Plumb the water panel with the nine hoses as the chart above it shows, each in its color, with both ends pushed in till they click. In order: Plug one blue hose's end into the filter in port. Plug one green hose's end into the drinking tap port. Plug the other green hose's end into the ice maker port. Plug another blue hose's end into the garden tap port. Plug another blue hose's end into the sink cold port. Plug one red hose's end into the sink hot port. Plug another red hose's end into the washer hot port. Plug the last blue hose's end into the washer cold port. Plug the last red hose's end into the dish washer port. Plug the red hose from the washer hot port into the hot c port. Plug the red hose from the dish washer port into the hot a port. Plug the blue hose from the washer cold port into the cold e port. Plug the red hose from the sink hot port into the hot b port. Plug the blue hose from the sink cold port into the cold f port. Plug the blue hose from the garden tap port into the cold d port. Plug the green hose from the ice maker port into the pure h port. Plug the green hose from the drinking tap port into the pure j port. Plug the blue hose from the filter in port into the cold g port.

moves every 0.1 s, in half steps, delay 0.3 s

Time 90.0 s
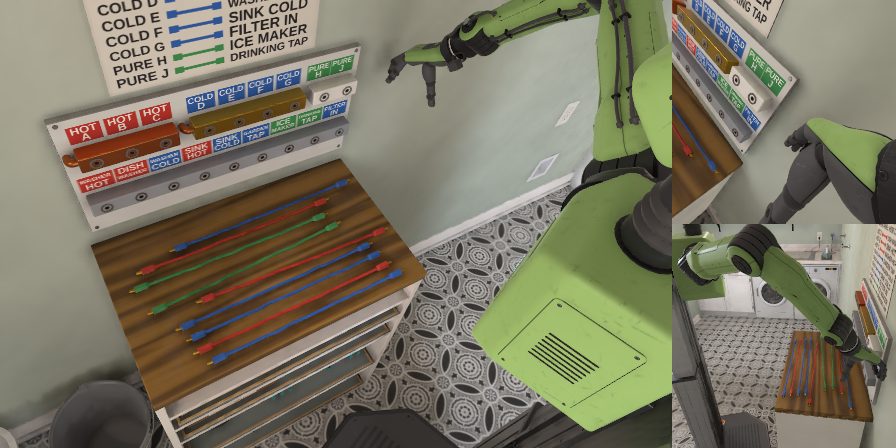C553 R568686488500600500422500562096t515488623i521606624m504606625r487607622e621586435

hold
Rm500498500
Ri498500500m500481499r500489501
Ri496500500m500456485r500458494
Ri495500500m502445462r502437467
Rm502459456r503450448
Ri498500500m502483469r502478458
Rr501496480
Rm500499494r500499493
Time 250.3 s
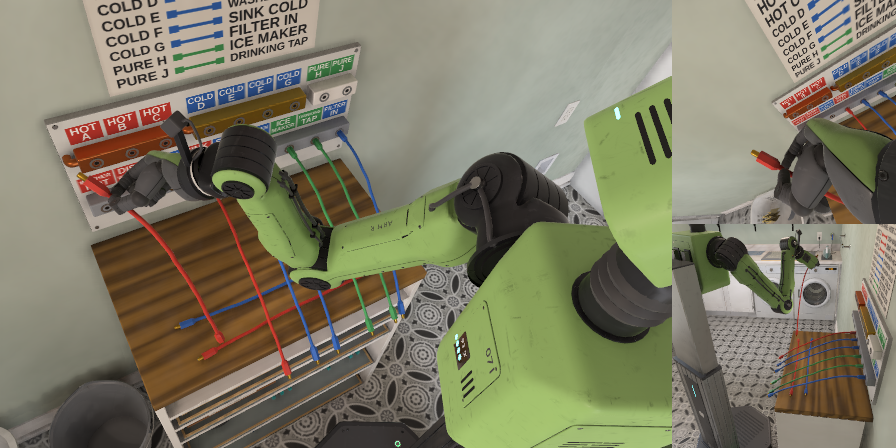C553 R444642350420540456480550584000t518538607i519554608m506545562r490543556e518678356

R531574480449530493500t503522484i505479484
R517596505456534490500t503518488i504483488m500500499r500501499
R507612525466534487500t502514491i503486491
R503616537477532485500t502513492i503487492
R499612545489526481500t502515491i503486491
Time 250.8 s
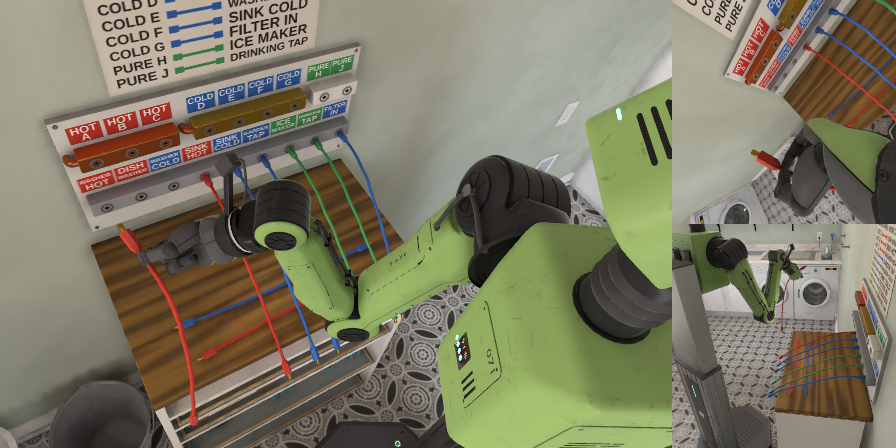C553 R453658341409519463496585553000t517537607i519553608m506545562r490543555e537689345

R497608550496520478500t502517489i503484489m500500501r500499501
R492598560505516473500t503520487i504482486
R486586573514514461500t503522485i504480484
R483566583517512453500t504524483i505478482
R482540587518508451500t504526481i505476480
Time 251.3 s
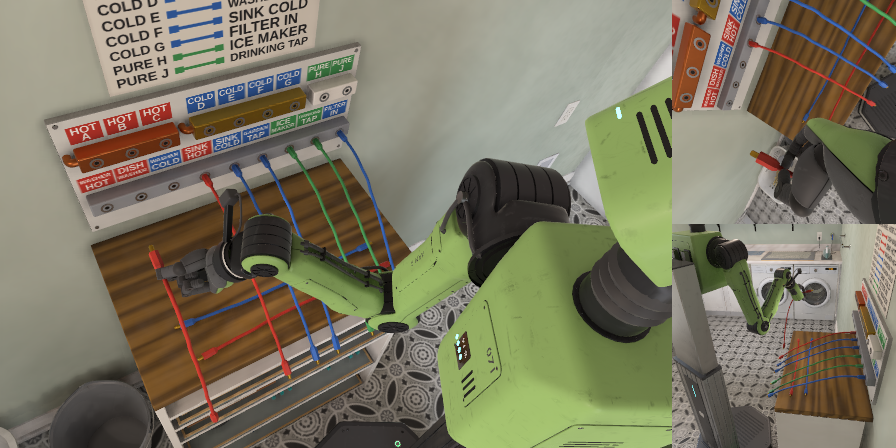C553 R453688354408534482523587543000t518537607i519553609m506545562r490543555e550692354

R487516571515506459500
R496502537507504478500i506476480
hold
R504498501t503522484i505479483
Rt503518488i504482487m500500499r500501499
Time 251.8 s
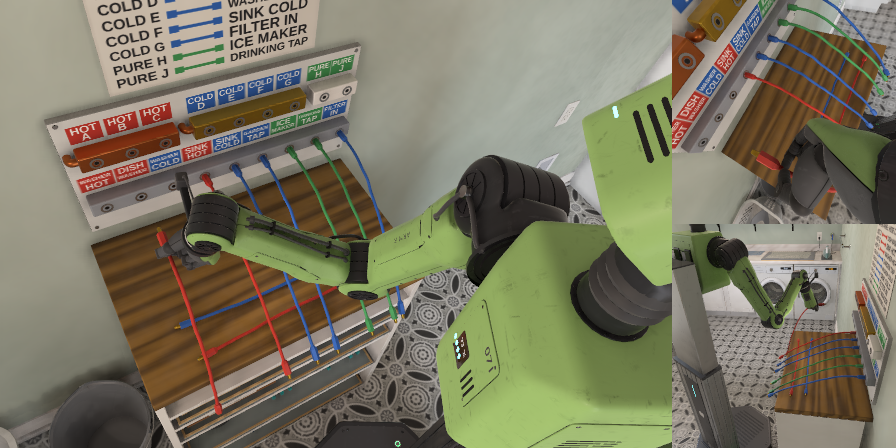C553 R450699372424565494554567551000t518538607i519553609m506545562r490543556e536686364

Rt502514491i503486490
Rt502513492i503487491 B501500500
B503500500
Rm500500501r500500501 B505500500
B506500499
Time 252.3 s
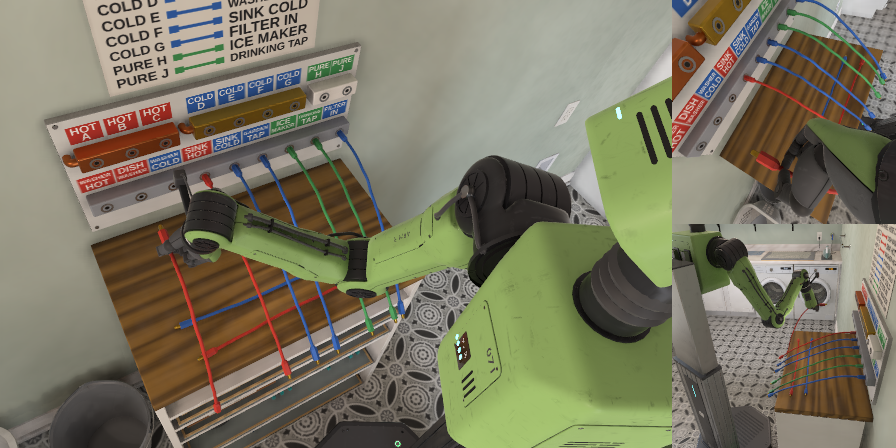C553 R450699372424565495554567551000t518537607i519554609m507545562r490544555e536686364

B507500498
B508500497
Rr500499500 B509500497
B510500497
B511500498
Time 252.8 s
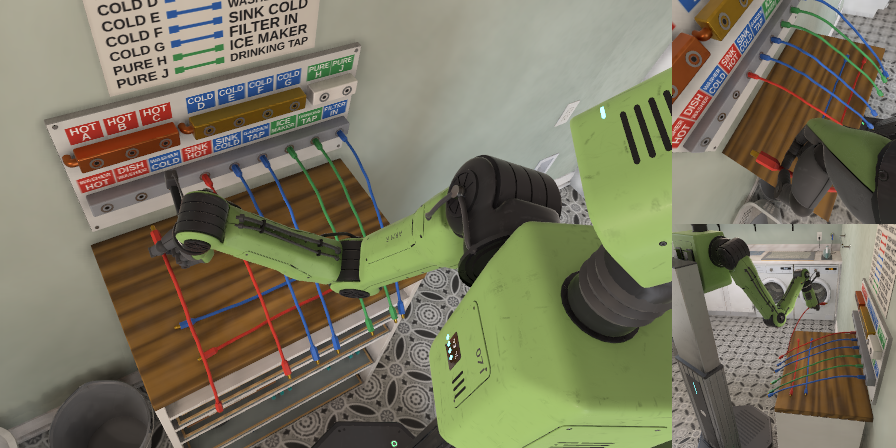C553 R446699372424565494554567551000t517537607i519554609m507545562r490544556e533686364

B511500498
B510500498
B510500498
B509500498
B508500498
